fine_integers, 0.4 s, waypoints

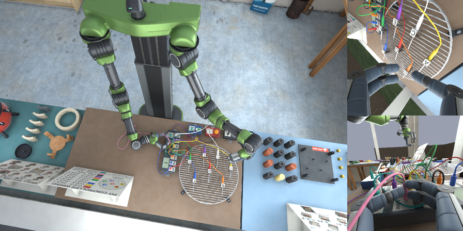R 389 188 914, 10 100 0, 99 -10 3, 1, tips 0 -9 126, 12 8 130, -12 10 130. L 496 590 1049, 34 -50 -79, -24 77 -59, 22, tips 0 20 129, 12 -19 131, -12 -19 130. Base. Camera 838 286 2389, -40 -6 -91, -14 99 0
38915,18770,91433,-12647,-11862,-13078,132,0,-932,12611,1152,789,13040,-1151,1031,13035,49594,59016,104880,-4873,27060,-8530,2210,0,2012,12922,1151,-1911,13080,-1152,-1906,13029,0,0,0

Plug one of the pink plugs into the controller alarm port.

38637,18612,90252,-12710,-11870,-13018,0,0,-102,12101,1152,-15,12544,-1152,50,12478,49619,59037,104865,-4883,27074,-8549,2210,0,2014,12929,1152,-1969,13041,-1152,-1901,13029,11,4,-5
